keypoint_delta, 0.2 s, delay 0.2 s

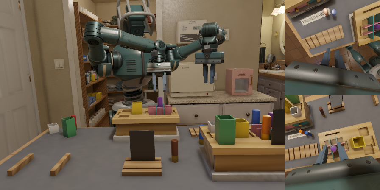R 69 148 921, -3 87 -50, -100 0 6, 31. L 284 118 907, 0 100 0, -80 0 59, 16. Base. Camera 365, -1 18 98, 100 4 0

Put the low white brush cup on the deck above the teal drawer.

R501499500499501500499501500 L500500500 B500500497
